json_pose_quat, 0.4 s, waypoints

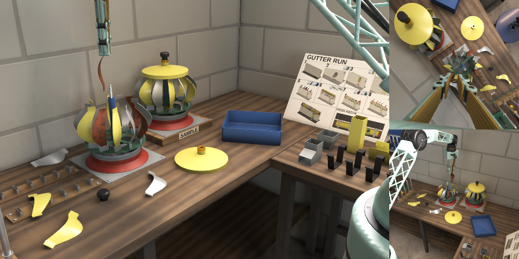R 1003 -65 1157, 4 1 -100, -73 68 -2, 22. Base. Camera -42 624 1371, 64 -67 -38, -73 -69 -1
{"arm": {"position": [1.003, -0.065, 1.157], "rotation": [0.023, -0.401, 0.916, -0.003], "gripper": 0.022}, "base": [0.000, 0.000, 0.000]}

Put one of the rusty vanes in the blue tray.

{"arm": {"position": [0.901, -0.177, 1.159], "rotation": [0.128, -0.298, 0.946, 0.000], "gripper": 0.011}}
